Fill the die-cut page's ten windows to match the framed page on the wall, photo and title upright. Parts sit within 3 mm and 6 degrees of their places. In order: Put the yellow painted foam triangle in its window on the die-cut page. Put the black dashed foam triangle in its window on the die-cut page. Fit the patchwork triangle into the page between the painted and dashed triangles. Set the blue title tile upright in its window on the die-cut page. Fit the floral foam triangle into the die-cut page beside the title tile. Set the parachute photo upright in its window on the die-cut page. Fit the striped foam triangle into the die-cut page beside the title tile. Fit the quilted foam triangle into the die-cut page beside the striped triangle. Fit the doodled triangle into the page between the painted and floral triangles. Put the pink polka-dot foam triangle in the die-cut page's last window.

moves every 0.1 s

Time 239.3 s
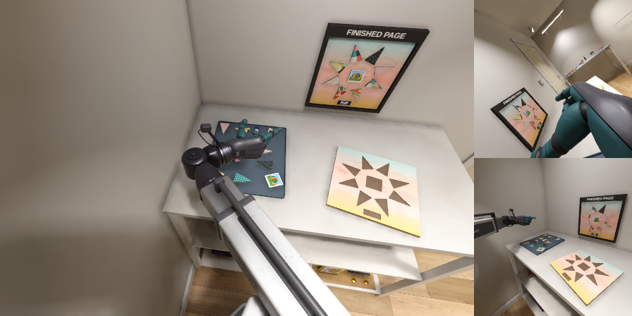C551 R518624378542510590590488459065t515490622i516603619m506537587r491531578l482532571e487625323

hold
hold
hold
hold
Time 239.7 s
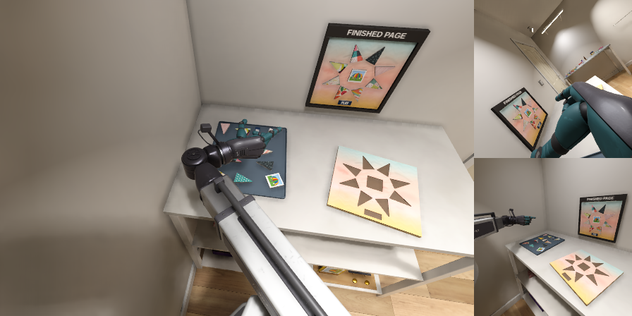C551 R518624378542510590590488459065t515490622i516603619m506537587r491531578l482532571e486625323

hold
hold
hold
R496489519506492497500t500501500
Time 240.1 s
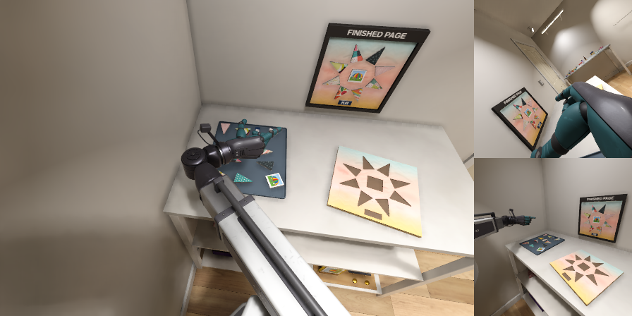C551 R518623379541509591591487460065t515490622i516603619m506537587r491531578l482532571e486625323

R489478539511484493500t500504500i500496501
R483473546513480491500t500508500i500493502
R479472546513477490500t500510500i500491503
R475473545511475489500t500510499i499492502
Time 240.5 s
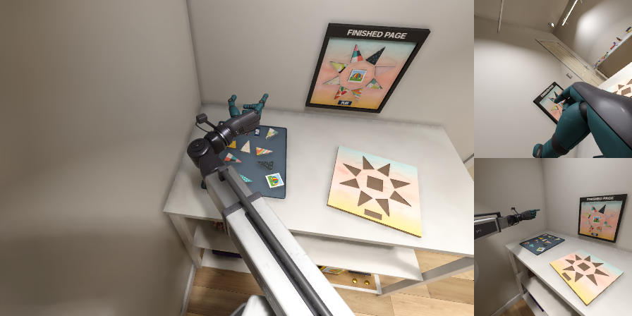C551 R508611399511487599597479487052t515499622i516596621m506537587r491531578l482532571e489625331

R472475544509474488500t500510495i499493500
R469480541506473487500t500511488i500491493
R466486539503473486500t500510488i500490488
R467493536499474486500t501510489i501489484
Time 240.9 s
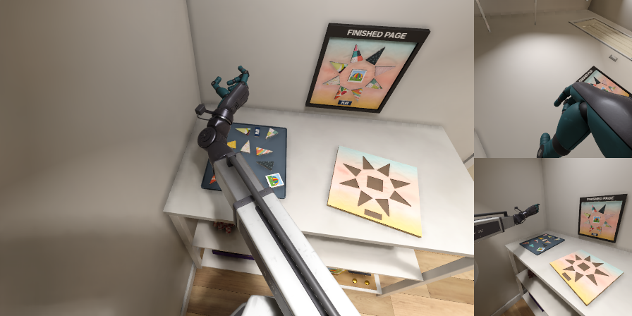C551 R491603417470482594589461522033t515512611i515583613m506537587r491531578l482532571e493625341

R468500533496475485500i501493490
R472509530493477484500t501505496i501496494
R477519529489479484500t500503499i500499500
R483530527485481483500t500507498i501494498m500499497r500499497l501500498
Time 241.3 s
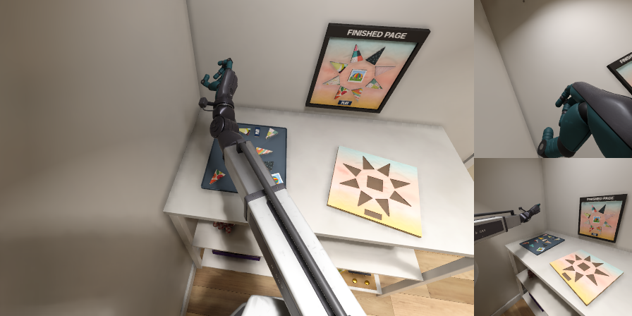C551 R478609430439504579566447554023t516519606i516578606m506537587r491531578l482532571e500624351

R489539525482483483500t500501500i500499500m499500500r500500499l501500500
R498547522480486483500
R507552518478490483500m500500501
R516555515478494484500
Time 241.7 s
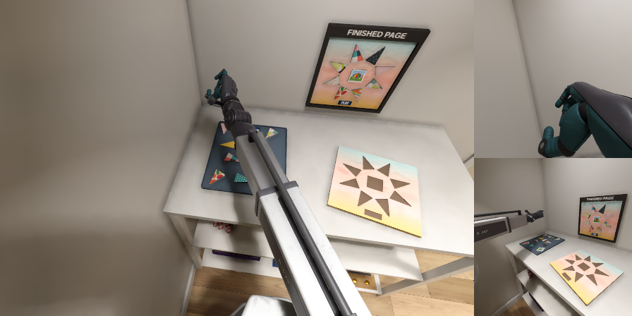C551 R476631438432542560541454579022t516520606i516577605m506536586r491531578l482532570e508625361

R522555511478497485500
R528556508478500486500
R531555504478502487500
R534554501478503487500
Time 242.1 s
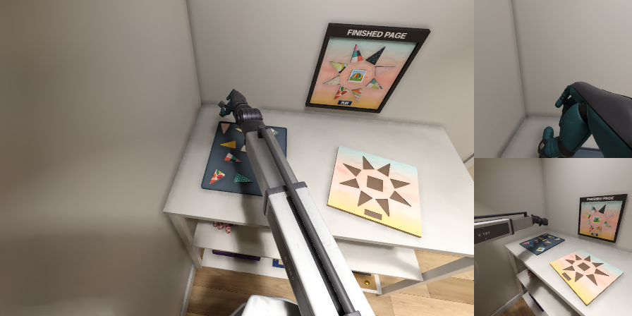C551 R486654440441568544534472590022t516520606i516577605m506536586r491531578l482532570e515629368

R537553498479504487500
R539549495480505488500
R539544493482506489500
R533536493485506490500
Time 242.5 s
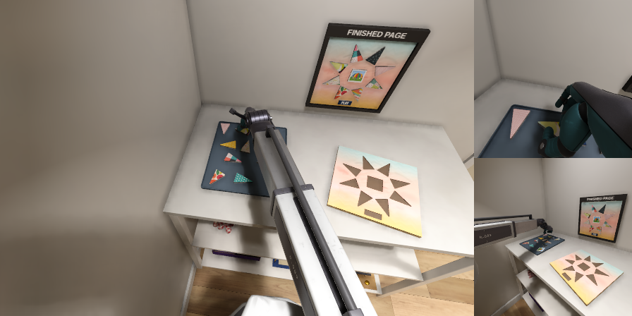C551 R505679437459589522538495592022t516520606i516577605m506536586r491531578l482532570e522635374

R525526494488505492500
R515513496
hold
hold
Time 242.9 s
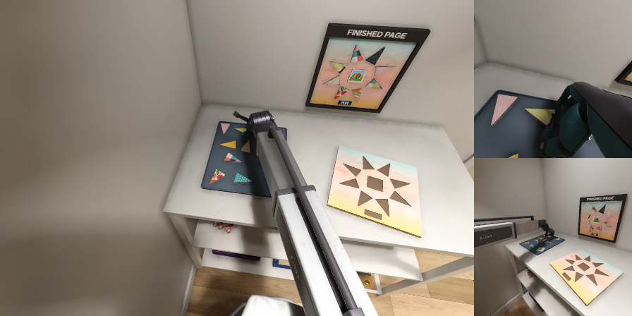C551 R511685435465592516541500591022t516520606i516577605m506536586r491531578l482532570e524637376

hold
hold
R496510509499501500500
R492519517
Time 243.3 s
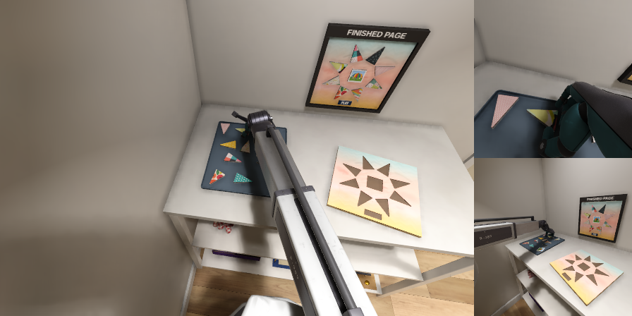C551 R509688438465592515542501591022t516520606i516577605m506536586r491531578l482532570e523638378

R494519513
R499513504t500502499i500498500
R501508500t501504498i501495500
R502506499t501504498i501495500
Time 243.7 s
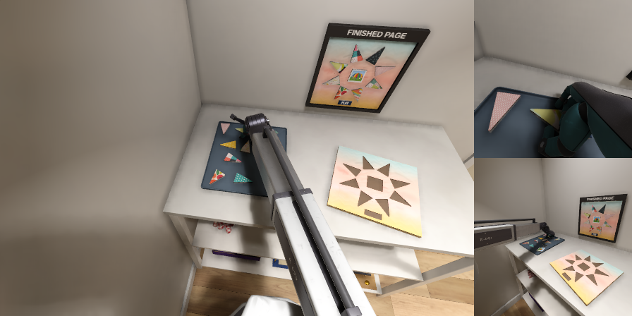C551 R508693440465592516542500591018t517522605i517574605m506536586r491531578l482532570e521644381

Rt501504499i501495500
Rt500504499i500495500
R500503500t500504500
Ri500496501
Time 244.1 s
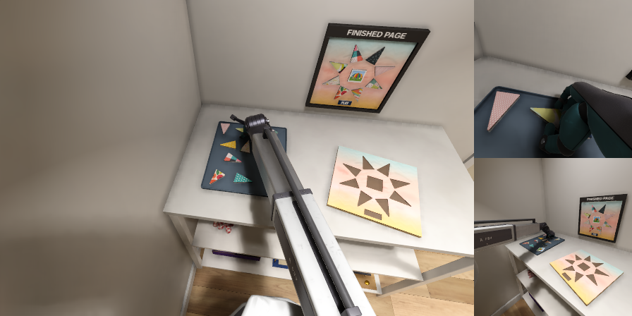C551 R508693440465592516542500591013t517525604i517571605m506536586r491531578l482532570e521644381

Rt500499500i500499500
R500502499t500502499i500496499m500499497r500499496l501500497
R500501500t500503498i500495498m500498496l502499496
R501499500500500500500t500505499i500494499m500498496r500499496
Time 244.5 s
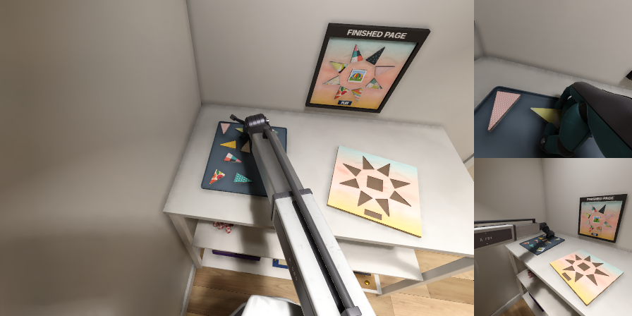C551 R508693440465592516542500591012t517525604i517569604m506535583r492531575l482531567e521644381

R501497500i501495499m500498496r500499496l502499496
R501493500t501506499m500498496r500499496l501499496
R501485500i501495499m500499496r500499496l501499496
R501480500t501506498m500499496r500499496l501500496
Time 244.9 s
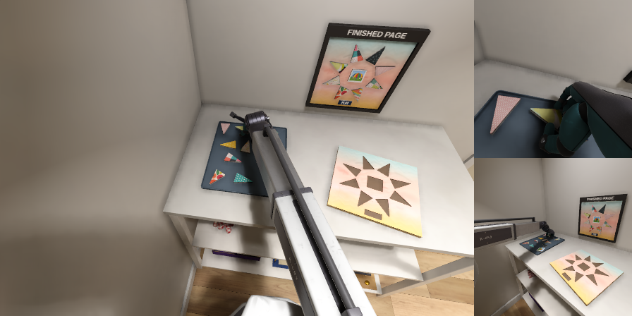C551 R508688440465592516542500591010t518526605i518569605m506533579r492529571l483530562e521641381

R501486500m500499496r500499496l501500496
Rm500499496r500499496
Rt500506498m501499496r500499496l500500498
hold
Ri501494498m500500497r500500496l500501498
hold
